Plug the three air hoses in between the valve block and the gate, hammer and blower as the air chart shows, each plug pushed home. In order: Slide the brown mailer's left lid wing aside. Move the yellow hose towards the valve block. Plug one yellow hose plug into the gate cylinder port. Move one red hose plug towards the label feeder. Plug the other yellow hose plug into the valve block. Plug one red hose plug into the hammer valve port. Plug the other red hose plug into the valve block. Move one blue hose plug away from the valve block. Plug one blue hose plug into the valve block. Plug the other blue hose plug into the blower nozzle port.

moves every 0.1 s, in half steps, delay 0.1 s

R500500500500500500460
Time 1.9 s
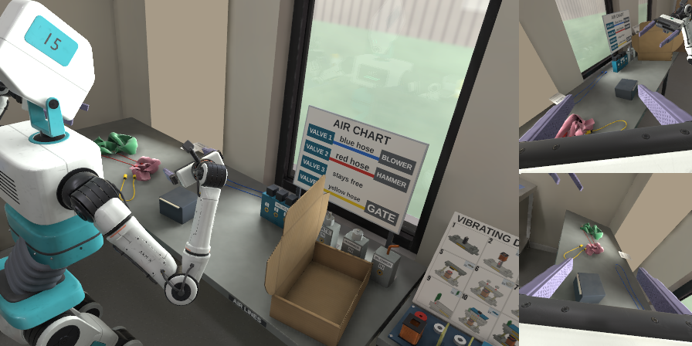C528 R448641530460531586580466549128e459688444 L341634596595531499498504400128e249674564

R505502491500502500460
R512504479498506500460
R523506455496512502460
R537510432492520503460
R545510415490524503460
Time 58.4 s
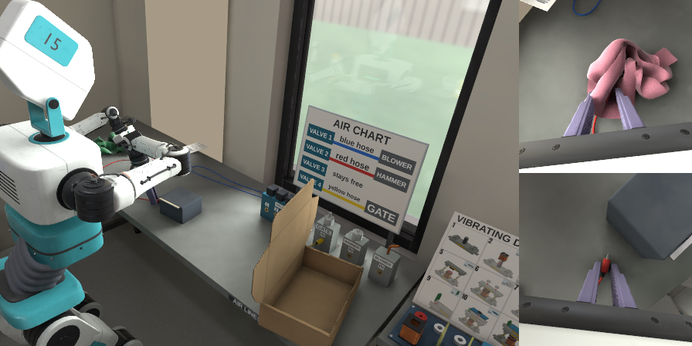C528 R409715583524597501505500400014e442639527 L379714661552585493487500401040e302670604

hold
hold
hold
hold
R500498500
R500486500 L498492500500498500500
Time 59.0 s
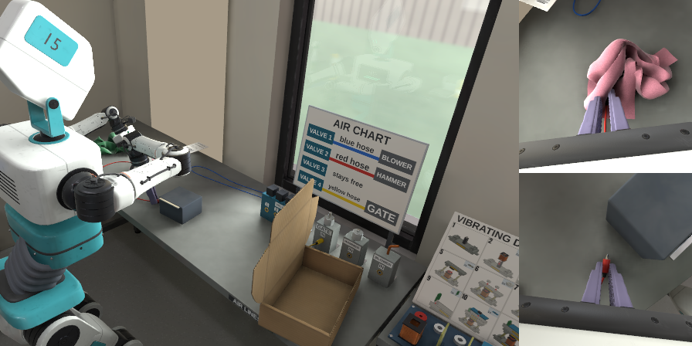C528 R409715583524597501505500400013e442639527 L379714661552585493487500401013e302670604

R500468500 L494484501500492498500
R500440500 L488472501500484496500
R502420500 L484462500500476496500
R502418496 L480462498500470496500e456512485
R502426496500498498500 L480468498501466494500
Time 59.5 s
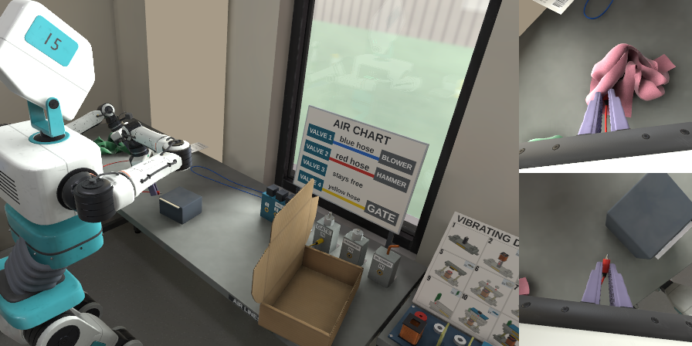C528 R409703583524597501505500400013e443633526 L376708661554584499499500400013e296671603

R502436496500498496500 L477470496501466494500
R501442494500498496500e496456496 L475468493500466496500
R505446493500498496500e495444492 L470458487500466496500
R507450493500498496500e497444488 L466446484500468496500
R505454491500496496500e495448488 L463432478500470498500
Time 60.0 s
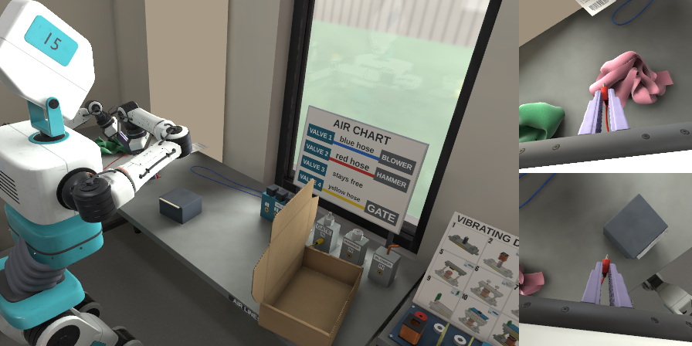C528 R410685582527596502507500400013e442621525 L369698659555582519532500405013e283672598

R507456489499496494500e497454486 L461420474500472498500
R509456487501496494500e497456486 L461414470500474500500
R507454487501494494500e494452483 L464412468498478500500
R506446485501494492500e494454483 L470410467500482498500
R508440485499494492500e492450479 L476410464500482498500e499468512
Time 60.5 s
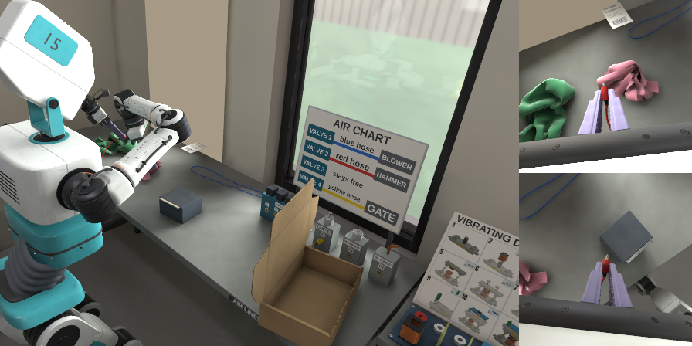C528 R411672579532595504512500401013e441607521 L359676652549580533555500417013e273664597

R510434483499494492500e487442473 L482408464502480498500e508464517
R510430483501496492500e483438470 L490410463502480496500e500446518
R508432485501494492500e482442468 L496418466504484496500e494438515
R507440487501494492500e481448470 L499432472504488496500e497446510
R507458491e483460476 L502454482502492496500e501464508
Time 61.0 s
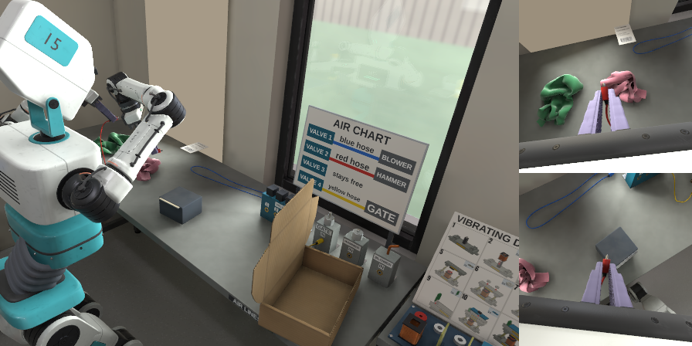C528 R414654574539592507517500402013e438592513 L355652642545578544570500428013e272652601

R503474494500498496500e488474483 L501474490502494498500e503478506
R502486498e493488493 L502488496e502490502
hold
L500500500
hold
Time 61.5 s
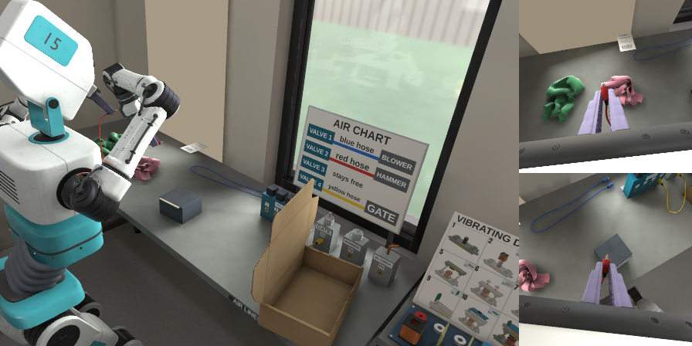C528 R415647573542591508519500402013e435585510 L355645639544576547573500432013e272646602

hold
hold
hold
hold
hold
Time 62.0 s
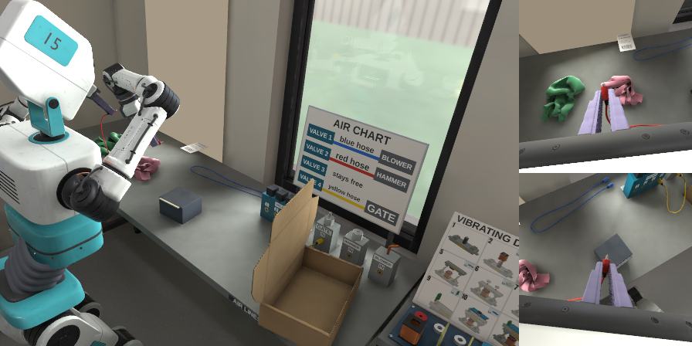C528 R415647573542591508519500402013e435586510 L355645639544576547573500432013e272646602

hold
hold
hold
hold
hold
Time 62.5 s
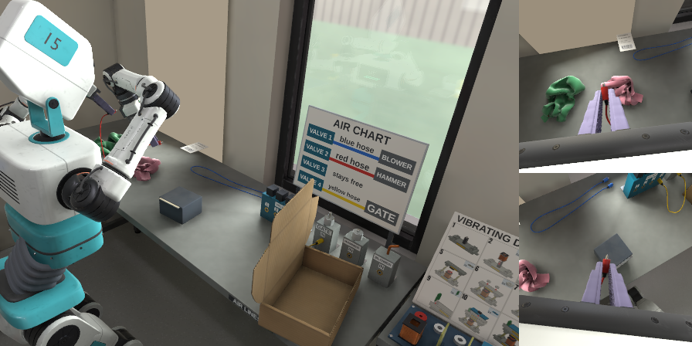C528 R415647573542591508519500402013e435586510 L355645639544576547573500432013e272646602

hold
hold
hold
hold
hold
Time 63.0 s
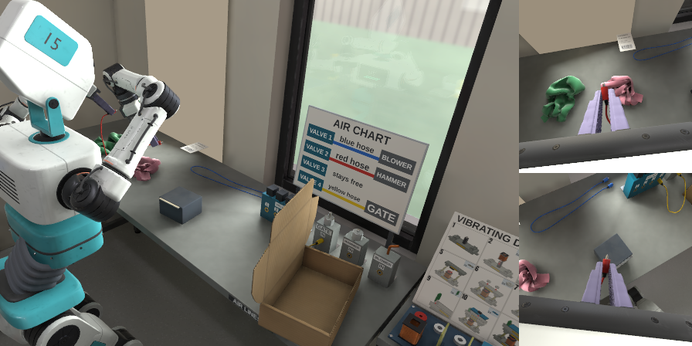C528 R415647573542591508519500402013e435586510 L355645639544576547573500432013e272646602

hold
hold
hold
hold
hold
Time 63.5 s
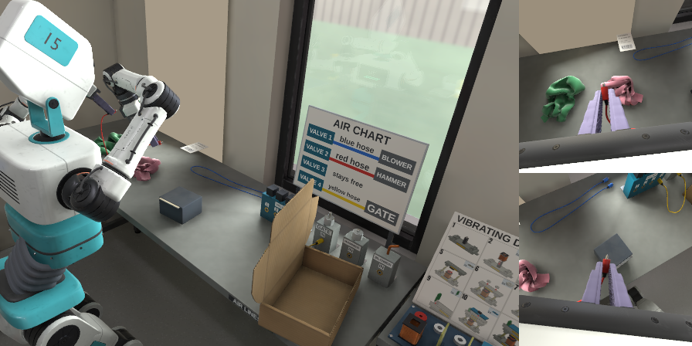C528 R415647573542591508519500402013e435586510 L355645639544576547573500432013e272646602

hold
hold
hold
hold
hold
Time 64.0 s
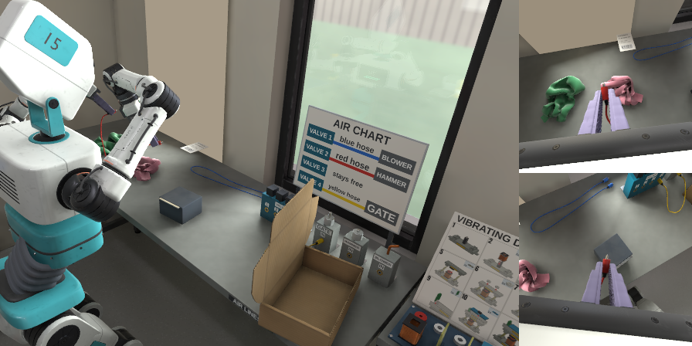C528 R415647573542591508519500402013e435586510 L355645639544576547573500432013e272646602

hold
hold
hold
hold
hold
